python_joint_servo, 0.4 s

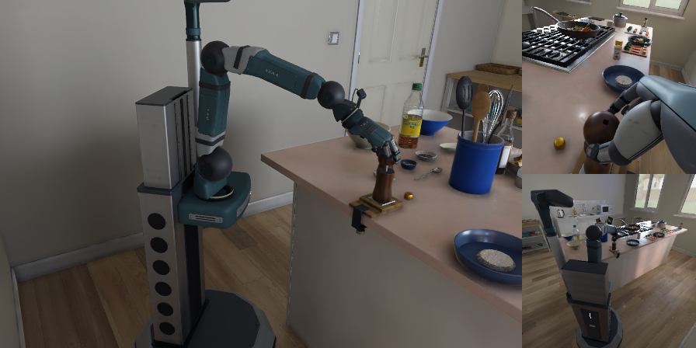R joints 11 -3 111 24 48, 590 -72 155, 41 37 -83, 67 -74 0, 30, tips 15 15 124, 15 77 125, 7 45 63. Torso joints 481. Base. Camera 457 -1208 578, -18 90 -41, 98 20 2
arm.servo_j([0.201, -0.060, 1.938, 0.416, 0.836])
arm.gripper.move(0.030)
arm.move_thumb(0.015, 0.015, 0.124)
arm.move_index(0.015, 0.077, 0.125)
arm.move_middle(0.007, 0.045, 0.063)
torso.move(0.481)
base.move(0.000, 0.000, 0.000)

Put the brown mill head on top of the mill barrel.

arm.servo_j([0.202, -0.071, 1.993, 0.344, 0.890])
arm.gripper.move(0.015)
arm.move_thumb(0.016, 0.030, 0.122)
arm.move_index(0.016, 0.063, 0.123)
